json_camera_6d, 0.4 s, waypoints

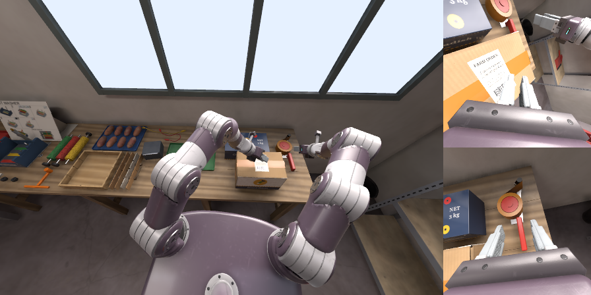R 481 10 895, 4 -2 100, 100 5 -4, 56. L 232 63 803, 72 41 56, 57 10 -81, 15. Base. Head 8 53. Camera 908, 0 -60 -80
{"right": {"position": [0.481, 0.010, 0.895], "rotation": [0.047, -0.999, -0.023, 0.998, 0.048, -0.036], "gripper": 0.056}, "left": {"position": [0.232, 0.063, 0.803], "rotation": [0.388, -0.907, 0.162, 0.572, 0.099, -0.814], "gripper": 0.015}, "base": [0.000, 0.000, 0.000], "head": [0.138, 0.919]}

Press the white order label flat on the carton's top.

{"right": {"position": [0.481, 0.010, 0.895], "rotation": [0.047, -0.999, -0.023, 0.998, 0.048, -0.037], "gripper": 0.056}, "left": {"position": [0.231, 0.063, 0.812], "rotation": [0.641, -0.746, -0.182, 0.348, 0.493, -0.798], "gripper": 0.015}, "base": [0.000, 0.000, 0.000], "head": [0.138, 0.919]}
